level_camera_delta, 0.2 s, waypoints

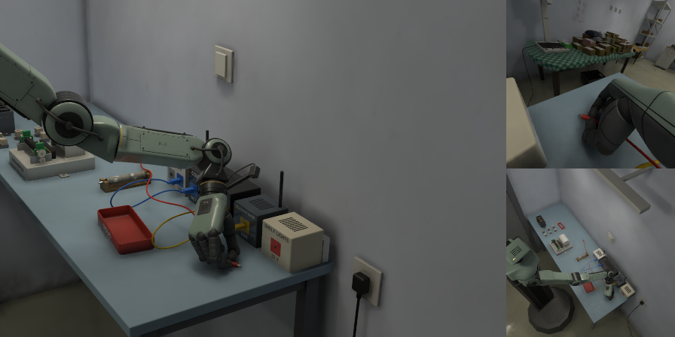R -24 748 1324, 36 91 -19, -41 -3 -91, 0, tips 22 42 128, 25 66 131, 8 53 77, -14 50 69. Base. Camera 747, 1 36 93, 100 -4 0

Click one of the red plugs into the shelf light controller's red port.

R500501500500500500500t501508496i502491495m500500499r500500500 B500500500
